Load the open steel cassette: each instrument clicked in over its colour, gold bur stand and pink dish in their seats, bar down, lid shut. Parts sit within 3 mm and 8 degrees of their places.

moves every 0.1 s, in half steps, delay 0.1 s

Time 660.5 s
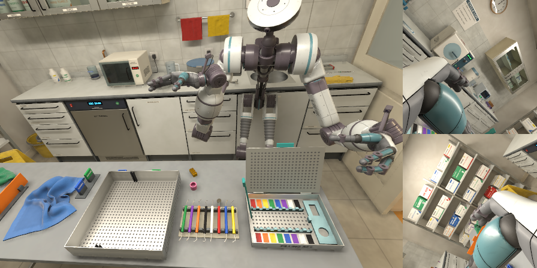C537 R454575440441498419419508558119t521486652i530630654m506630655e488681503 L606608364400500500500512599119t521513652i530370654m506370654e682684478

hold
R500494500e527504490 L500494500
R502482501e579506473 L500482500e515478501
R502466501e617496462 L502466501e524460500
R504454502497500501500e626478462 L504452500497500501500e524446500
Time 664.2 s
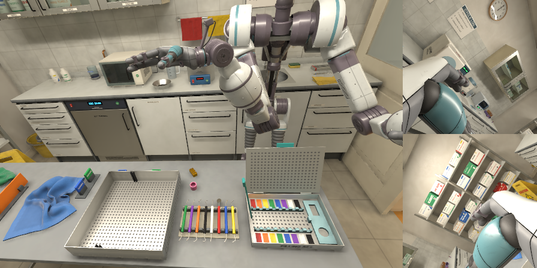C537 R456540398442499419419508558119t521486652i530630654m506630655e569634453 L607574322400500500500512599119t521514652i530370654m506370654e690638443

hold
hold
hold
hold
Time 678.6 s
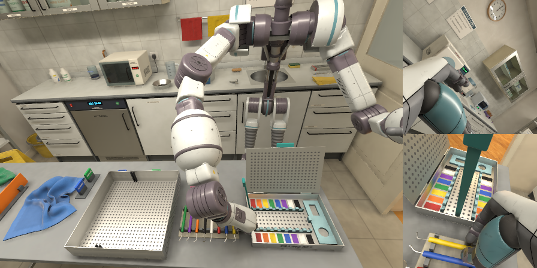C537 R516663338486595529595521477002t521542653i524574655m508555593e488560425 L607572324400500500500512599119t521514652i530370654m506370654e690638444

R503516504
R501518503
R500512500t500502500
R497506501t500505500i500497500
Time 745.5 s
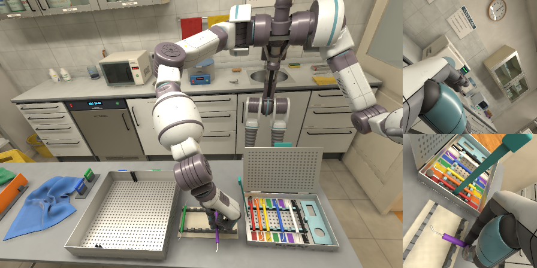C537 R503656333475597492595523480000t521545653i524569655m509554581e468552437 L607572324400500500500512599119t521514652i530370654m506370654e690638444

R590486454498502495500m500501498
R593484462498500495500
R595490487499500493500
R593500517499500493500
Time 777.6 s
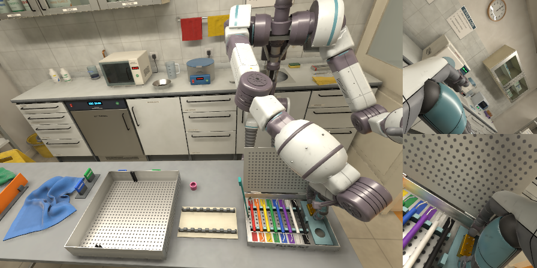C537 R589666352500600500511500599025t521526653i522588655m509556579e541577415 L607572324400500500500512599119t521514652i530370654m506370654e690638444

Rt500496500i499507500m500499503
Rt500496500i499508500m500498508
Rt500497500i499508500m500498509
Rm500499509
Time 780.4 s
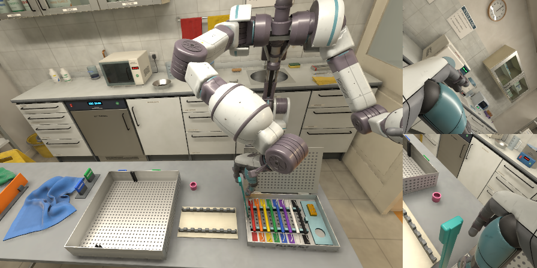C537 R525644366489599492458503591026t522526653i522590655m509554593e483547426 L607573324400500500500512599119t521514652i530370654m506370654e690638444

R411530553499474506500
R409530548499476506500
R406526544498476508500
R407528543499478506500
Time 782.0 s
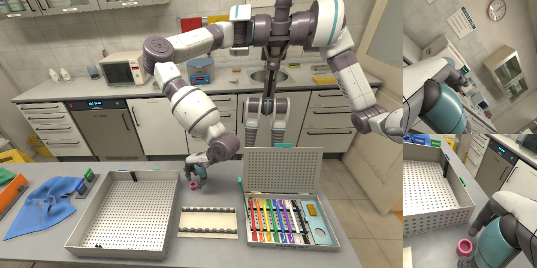C537 R480663388484597484430500571026t522526653i522590655m509554593e454548450 L607572324400500500500512599119t521514652i530370654m506370654e690638444

R497516501
R500510500
hold
hold
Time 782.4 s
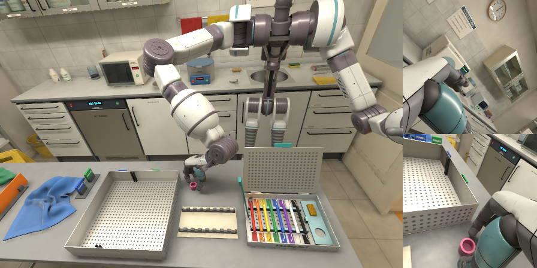C537 R478666388485597484429500571026t522526653i522590655m509554593e454550450 L607572324400500500500512599119t521514652i530370654m506370654e690638444

R500502500t500502501i501497500
Rt500505501i501494500
Rt500505500i501494500
Rt500506500i501494500
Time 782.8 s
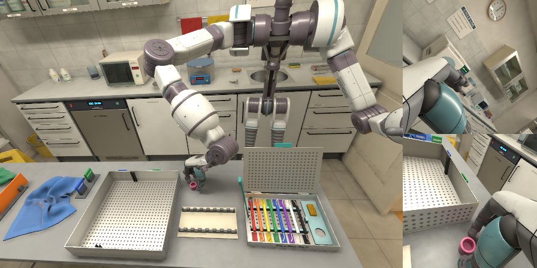C537 R478667388485597484429500571021t522529654i523587655m509554593e454550450 L607572324400500500500512599119t521514652i530370654m506370654e690638444

Rt500505500i501494500
Ri500494500
Rt500504500i500494500
Rt500503499i500497499
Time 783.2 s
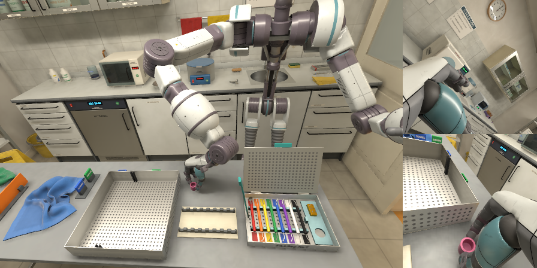C537 R479667388485597484429500571013t522533654i523581655m509554593e454550450 L607572324400500500500512599119t521514652i530370654m506370654e690638444

Rt500508498i501492498m500500497
Rt501513496i502487496m500499496
Rt501514496i502486496
Rt501515496i502485496m500500496
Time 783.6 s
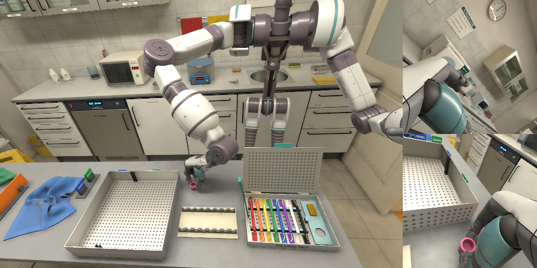C537 R479667388485597484429500571011t522535653i523579655m509554590e454550450 L607573324400500500500512599119t521514652i530370654m506370654e690638444

Rm500500496
Rm500500496
Rm500500496
R501496498
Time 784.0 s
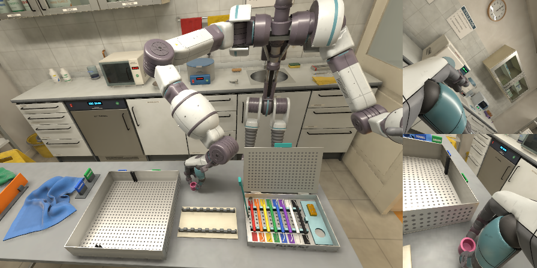C537 R479667388485597484429500571011t522535653i523579655m509553586e454550450 L607572324400500500500512599119t521514652i530370654m506370654e690638444

R509478495m500500496
R522456491
R542446480500490500500m500501497
R559450473502480501500
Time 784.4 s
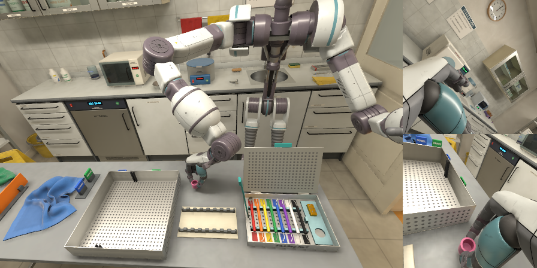C537 R481662387485597484429501571011t522535653i523579655m509554582e454548450 L607572324400500500500512599119t521514652i530370654m506370654e690638444

R567460470502472501500
R565468469500466500500m500501498
R563476470500462500500
R561482473500462500500
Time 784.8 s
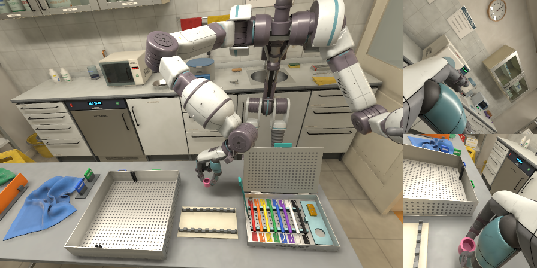C537 R496653380488598481415500553012t522535653i523579655m509555579e459543445 L607573324400500500500512599119t521514652i530370654m506370654e690638444

R559484473500462500500
R557486472500464500500
R557488472500464500500e527480480
R557490474498462499500e524478482
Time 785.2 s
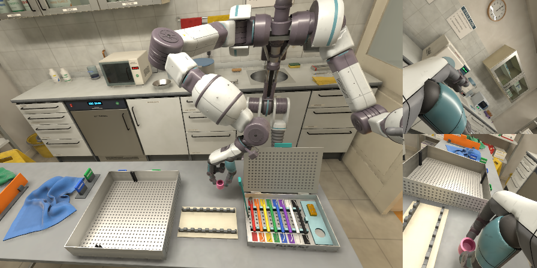C537 R508650374494598479404500528012t522535653i523579655m509556578e465540440 L607572324400500500500512599119t521514652i530370654m506370654e690638444

R554490475498462499500
R553494476500462500500
R554492475500462500500
R552492474500462500500
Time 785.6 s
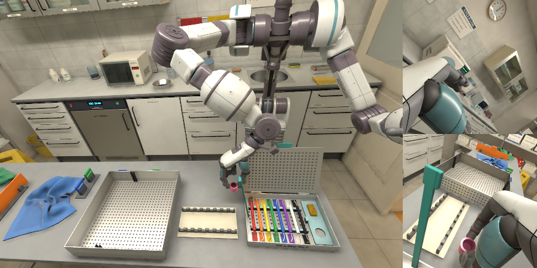C537 R520648369500598478400500500012t522535653i523579655m509556578e470536436 L607572324400500500500512599119t521514652i530370654m506370654e690638444

R552494474499464497500
R552496474499464497500
R552496474498462499500
R552498474500462500500
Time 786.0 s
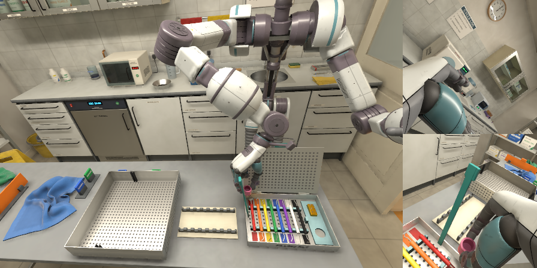C537 R532647363506598479404500474012t522535653i523579655m509556578e473534433 L607572324400500500500512599119t521514652i530370654m506370654e690638444

R554500475500462500500
R553500472498462499500e519490489
R553502472498462499500
R554502470501462498500
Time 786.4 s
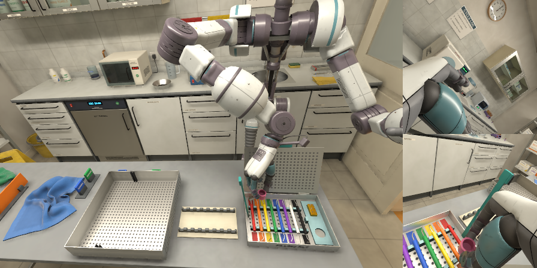C537 R543647357511598481415500448012t522535653i523579655m509556578e478532431 L607573324400500500500512599119t521514652i530370654m506370654e690638444

R556506471501464498500
R557506469499464497500
R557510467499462497500
R559512464498462499500e526504486
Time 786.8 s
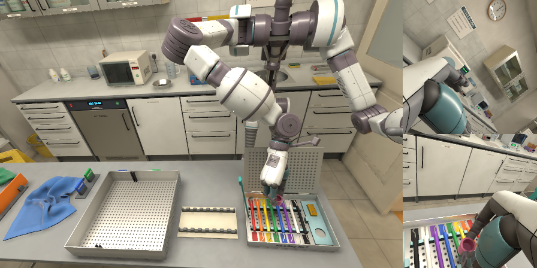C537 R556648351516598486432500427012t522535653i523579655m509556578e482532428 L607572324400500500500512599119t521514652i530370654m506370654e690638444

R558516461498462499500
R562518458501464498500
R566524454501470498500
R573522448499476497500
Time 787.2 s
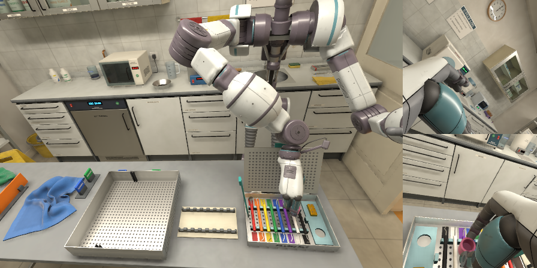C537 R569651343519598491454501411012t522535653i523579655m509556578e489534425 L607573324400500500500512599119t521514652i530370654m506370654e690637444

R577522448498484499500e545560475
R576524452498494499500e535590481
R552536469e527586489
R526538481
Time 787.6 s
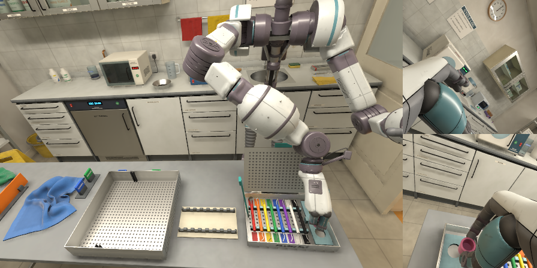C537 R583656334520598493463501407012t522535653i523579655m509556578e499545419 L607573324400500500500512599119t521514652i530370654m506370654e690638444

R508526493
hold
hold
hold
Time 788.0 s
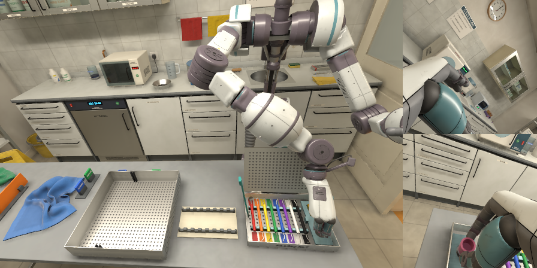C537 R586661332520598492462500407012t522535653i523579655m509556578e502553418 L607572324400500500500512599119t521514652i530370654m506370654e690638444

R500504500499502497500
R500508500
R500508500496504498500
R500506500
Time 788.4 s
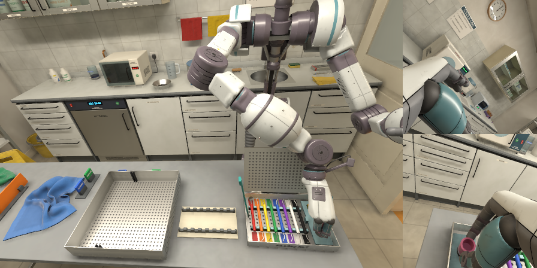C537 R586662332521597492461501408012t522535653i523579655m509556578e501554419 L607573324400500500500512599119t521514652i530370654m506370654e690637444

R500508500
R500510500
R500510500501500498500
R500510500
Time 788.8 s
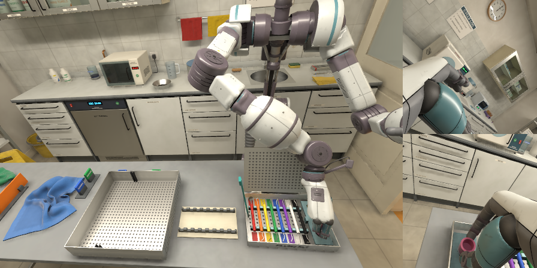C537 R586663332521597490460499408012t522535653i523579655m509556578e502555419 L607572324400500500500512599119t521514652i530370654m506370654e690637444

hold
R501506503
hold
R502504501
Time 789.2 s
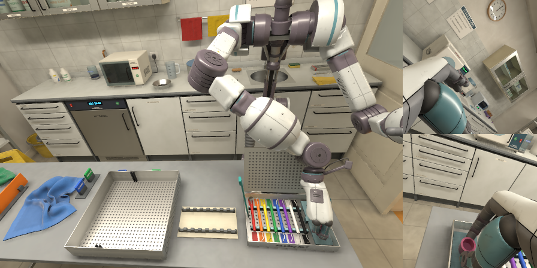C537 R586665332522597490460500408011t522535653i523579655m509556578e502556419 L607572324400500500500512599119t521514652i530370654m506370654e690637444

Rt501513497i503484495
hold
R500500500
hold
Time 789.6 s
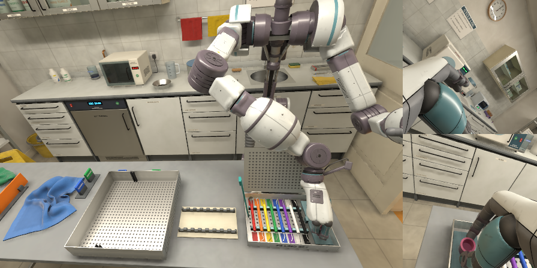C537 R586665332522597490460500408012t521535653i524579655m509556578e502557419 L607573324400500500500512599119t521514652i530370654m506370654e690638444

hold
hold
hold
Rt501509498i501491497
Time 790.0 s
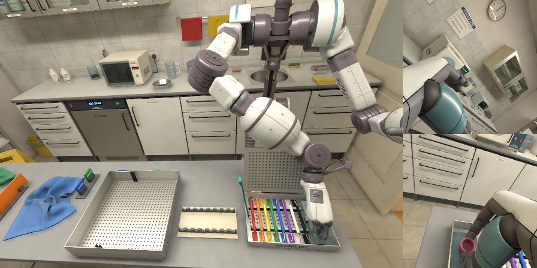C537 R586665332522597490460500408012t521534653i524578655m509556578e502556419 L607572324400500500500512599119t521514652i530370654m506370654e690637444

Rt500502500i500498500
R502500501t500499500i500501500
hold
Rt500499500
Rt500499500i500501500
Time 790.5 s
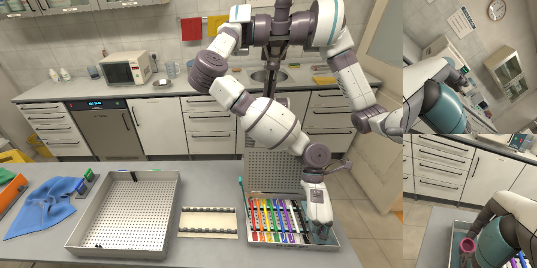C537 R586665332522597490460500408015t521533653i524580655m509556578e502556419 L607572324400500500500512599119t521514652i530370654m506370654e690637444

Rt500496500i499503500
Rt500495500i499507500m500499505
Rt500497500m500499507
Rt501500500i499503500m500501509
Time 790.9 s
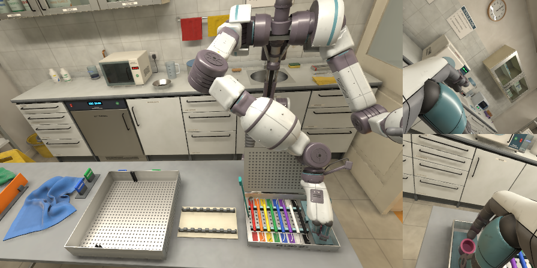C537 R586665332522597490460500408019t521529653i523584655m509555579e502556419 L607572324400500500500512599119t521514652i530370654m506370654e690637444

Rm500500508
Rm499500507
hold
R499500502
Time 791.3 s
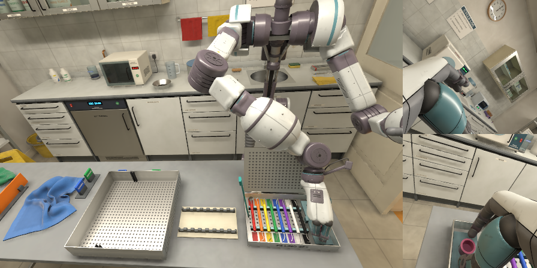C537 R586665332522597490460500408021t522529653i522587655m509555590e502556419 L607572324400500500500512599119t521514652i530370654m506370654e690637444

Rm500500501
R499498502m500500501
R501494503
R502488501
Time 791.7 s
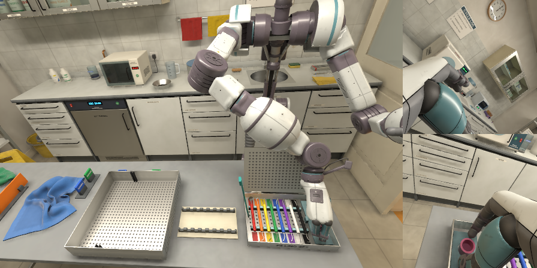C537 R586665332522597490460500408021t522529653i522587655m508554592e501556419 L607572324400500500500512599119t521514652i530370654m506370654e690637444

R500482500
R498470499
R495456502t500503500i501496500
R483438508t500505500i501494500
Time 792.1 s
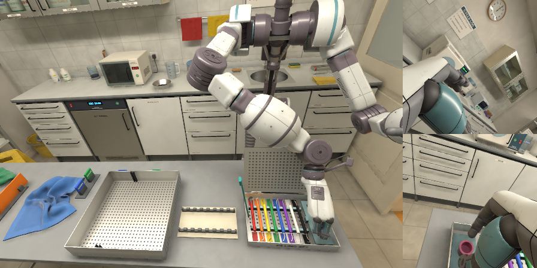C537 R586661332522597490460500408021t522529653i522587655m508554592e500554419 L607573324400500500500512599119t521514652i530370654m506370654e690638444

R466428517501496498500t500505500i501494500
R443426526502492496500t499505500i500494500
R426434536504490495500t499504500i500494500
R417442541505488494500t499504500i500494500e406446555
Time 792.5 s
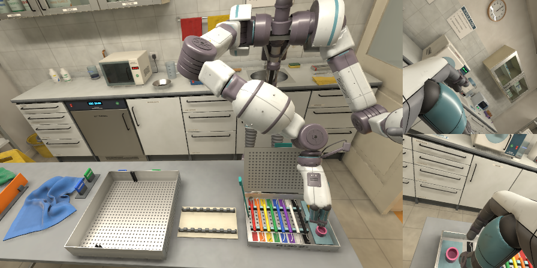C537 R582649335523597490462500408013t522534653i523581655m508554593e490544423 L607572324400500500500512599119t521514652i530370654m506370654e690637444

R414444541506486492500t500505500i501494500e406448564
R413444543506486492500t500505500i501494500e407452571
R414444546506486492500t500505500i501494500e411454576
R415448549506484492500t500505500i501494500e417456578
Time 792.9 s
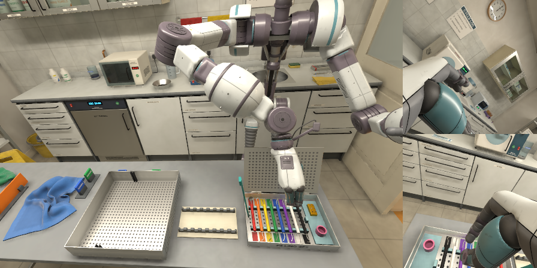C537 R563634344528596495471504404003t521540653i524573655m508554593e471533436 L607572324400500500500512599119t521514652i530370654m506370654e689637444

R416444547504484491500t500505500i501494500e422456581
R417440545504484491500t500505500i500495500
R417442545506484492500t500505500
R415444540506484492500t500505500
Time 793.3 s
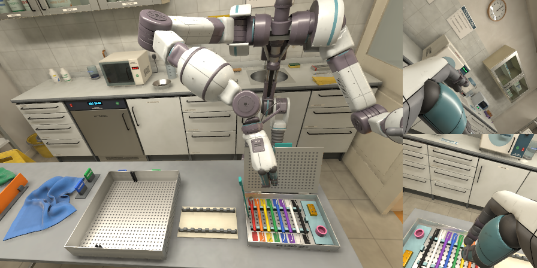C537 R547624353533594500481507402000t521545653i525567656m508554593e454525453 L607573324400500500500512599119t521514652i530370654m506370654e690638444

R410450535506486492500t500502499i500498499
R402462525506486492500t500503498i500498499m500500499
R398474510506486492500t500502499i500499500e458510566
R402492487505486494500t500505499e472526540
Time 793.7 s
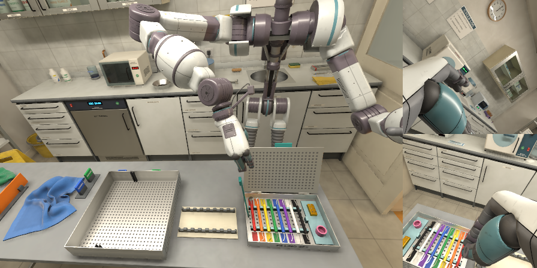C537 R527612362539592508493511401000t521546654i525562654m508554593e442521470 L607572324400500500500512599119t521514652i530370654m506370654e690638444

R420506464503488495500i500499500m500500498e487536509
R456520444503492495500i500499500
R489532439t500505499i500497499m500500498
R513534453500498500500m500500498
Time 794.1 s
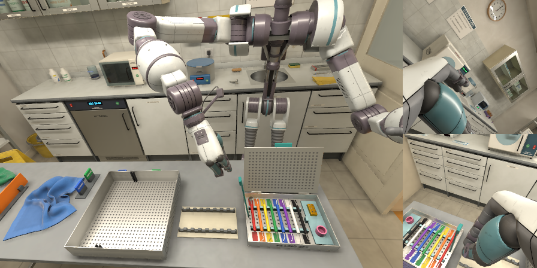C537 R511613357542590514502514401000t521548653i525564655m508555590e439528473 L607573324400500500500512599119t521514652i530370654m506370654e690638444

R521534474t500503499i500499500
R515522492t500502499i500501500m501500500
Rt500503499i501500500m500500502
Rt501504499i501497499m500499500
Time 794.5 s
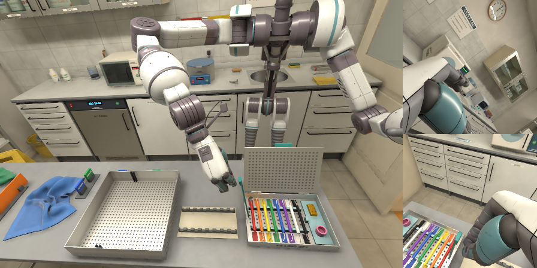C537 R514619350542590515503515401000t521548653i525565655m508555589e442532466 L607573324400500500500512599119t521514652i530370654m506370654e690638444

R499502502i501496499m500500498
Rm500500497
Rm500500497
R501500498m500500498
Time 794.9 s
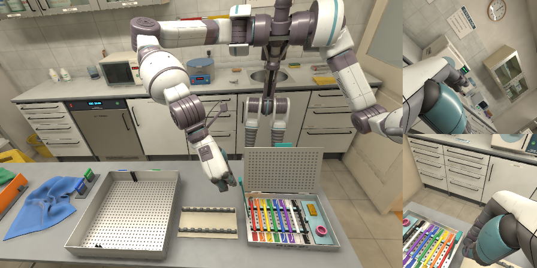C537 R514619350542590514503514401000t521549653i526565655m509554588e442532466 L607573324400500500500512599119t521514652i530370654m506370654e690638444

hold
hold
hold
R520496496
R543492494502498501500t500503499i500497499e520484476
